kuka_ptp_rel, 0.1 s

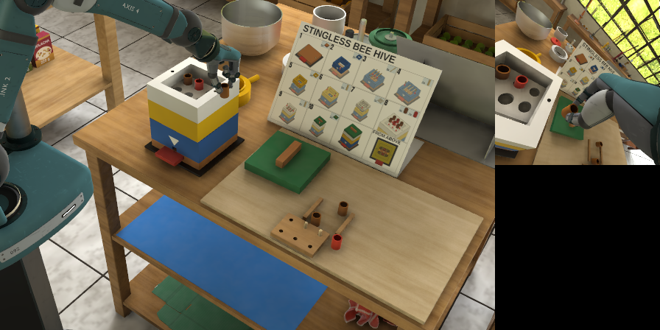R joints -75 22 104 14 -1, 198 579 257, 2 5 -100, 25 97 6, 9, tips 15 29 125, 15 61 126, 6 45 63. Torso joints 708. Base. Camera 904 -393 1053, -41 63 -66, 82 57 4

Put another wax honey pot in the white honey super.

PTP_REL {A1 -1.56, A2 0.73, A3 -1.34, A4 0.57, A5 0.21}
GRIP(0.0)
